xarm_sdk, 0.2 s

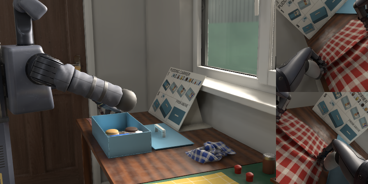R 463 17 15, 1 0 -100, 99 -12 1, 0, tips 15 31 123, 23 42 123, 6 42 123, -10 41 59, -21 39 54. L 518 220 15, 1 -1 -100, -92 39 -1, 0, tips 16 -31 123, 23 -43 123, 5 -41 122, -9 -40 58, -21 -40 53. Base. Camera -296 -1490 508, 51 84 -19, 85 -52 -3
right.set_servo_cartesian([462.7, 16.8, 14.7, 179.2, 0.1, 82.9])
right.set_gripper_position(0)
right.move_thumb(15.1, 30.8, 122.7)
right.move_index(23.2, 42.1, 122.7)
right.move_middle(5.8, 41.7, 122.7)
right.move_ring(-10.0, 40.5, 59.3)
right.move_little(-21.2, 39.5, 53.7)
left.set_servo_cartesian([517.9, 219.7, 15.1, -179.3, -0.1, -113.0])
left.set_gripper_position(0)
left.move_thumb(16.3, -30.9, 122.6)
left.move_index(23.2, -43.3, 123.2)
left.move_middle(5.3, -41.0, 122.0)
left.move_ring(-9.4, -40.1, 58.1)
left.move_little(-21.0, -39.8, 52.5)
base.move(0.0, 0.0, 0.0)

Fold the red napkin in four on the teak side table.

right.set_servo_cartesian([463.8, 17.0, 32.4, 179.0, 0.1, 82.9])
right.move_thumb(18.1, 54.5, 114.7)
right.move_index(18.6, 33.9, 118.7)
right.move_middle(4.1, 33.7, 117.6)
right.move_ring(-10.0, 41.2, 56.9)
right.move_little(-21.2, 40.6, 51.7)
left.set_servo_cartesian([518.5, 220.0, 32.0, -179.2, -0.1, -113.0])
left.move_thumb(18.1, -53.5, 114.4)
left.move_index(18.8, -34.1, 118.3)
left.move_middle(4.0, -34.2, 116.9)
left.move_ring(-10.4, -41.0, 57.2)
left.move_little(-21.0, -40.8, 51.4)
